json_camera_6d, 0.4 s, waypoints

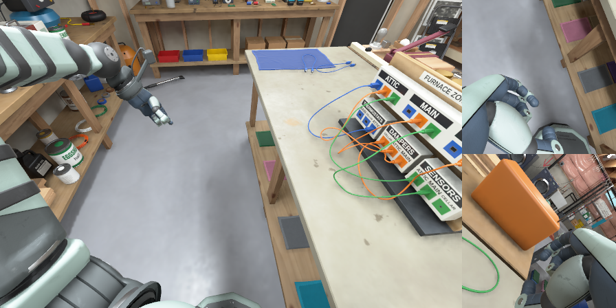R 923 325 265, 29 64 71, 96 -20 -21, 20, tips 14 17 91, 14 62 92, 5 37 62, -8 34 55. L -164 -82 531, 67 73 11, 14 2 -99, 20, tips 14 -17 90, 14 -62 91, 5 -37 62, -8 -34 55. Base. Head 21 48. Camera 556, 0 -67 -74
{"right": {"position": [0.923, 0.325, 0.265], "rotation": [-0.012, -0.741, 0.671, 0.957, -0.203, -0.207], "gripper": 0.020, "thumb": [0.014, 0.017, 0.091], "index": [0.014, 0.062, 0.092], "middle": [0.005, 0.037, 0.062], "ring": [-0.008, 0.034, 0.055]}, "left": {"position": [-0.164, -0.082, 0.531], "rotation": [0.727, -0.681, 0.092, 0.143, 0.020, -0.989], "gripper": 0.020, "thumb": [0.014, -0.017, 0.090], "index": [0.014, -0.062, 0.091], "middle": [0.005, -0.037, 0.062], "ring": [-0.008, -0.034, 0.055]}, "base": [0.000, 0.000, 0.000], "head": [0.359, 0.836]}

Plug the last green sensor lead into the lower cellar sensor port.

{"right": {"position": [0.922, 0.351, 0.293], "rotation": [-0.012, -0.741, 0.671, 0.957, -0.203, -0.207], "gripper": 0.020, "thumb": [0.014, 0.017, 0.090], "index": [0.013, 0.062, 0.092], "middle": [0.005, 0.037, 0.062], "ring": [-0.009, 0.034, 0.056]}, "left": {"position": [-0.164, -0.057, 0.559], "rotation": [0.727, -0.681, 0.091, 0.143, 0.020, -0.990], "gripper": 0.020, "thumb": [0.013, -0.017, 0.090], "index": [0.013, -0.062, 0.091], "middle": [0.005, -0.037, 0.062], "ring": [-0.008, -0.034, 0.055]}, "base": [0.000, 0.000, 0.000], "head": [0.358, 0.836]}
